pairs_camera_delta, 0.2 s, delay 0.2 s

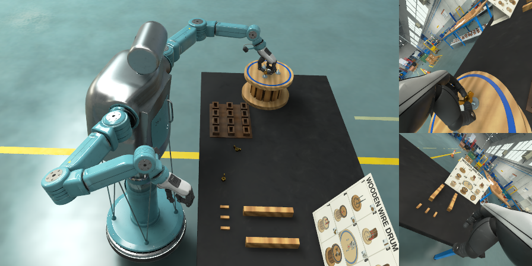R -65 232 1274, -2 72 70, 96 21 -19, 26, tips 16 18 124, 15 75 125, 6 43 74. L 347 -311 1971, -3 72 69, -88 -34 32, 6, tips 17 -31 107, 18 -59 108, 6 -45 66. Base. Camera 2157, 2 -72 -69

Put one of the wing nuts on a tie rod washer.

R: grip=-1 thumb thumb_x=+0 thumb_y=+0 thumb_z=+0 index index_x=+0 index_y=+0 index_z=+0 middle middle_x=+0 middle_y=+0 middle_z=+0 | L: position x=+0 y=+8 z=+8 rotation rx=-0.4 ry=+0.2 rz=-0.2 grip=-3 thumb thumb_x=+0 thumb_y=-1 thumb_z=-1 index index_x=+1 index_y=+4 index_z=-2 middle middle_x=+0 middle_y=+0 middle_z=+0 | base forward=+0 left=+0 turn_left=+0.0
